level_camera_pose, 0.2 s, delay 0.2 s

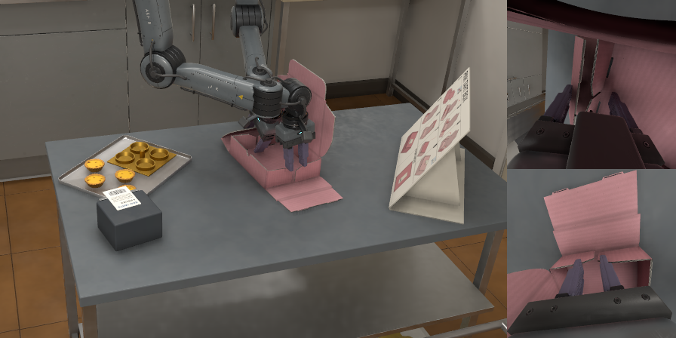R 176 945 1635, 12 99 5, -87 13 -47, 32. L 64 971 1814, -26 85 45, 41 52 -75, 70. Base. Camera 1006, 3 51 86, 100 -6 0
R544736659512599505413513453032 L516743703474585545541552425070 B500500500

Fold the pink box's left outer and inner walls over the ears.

R543740659511599506413512453034 L515741706480591536544541420094
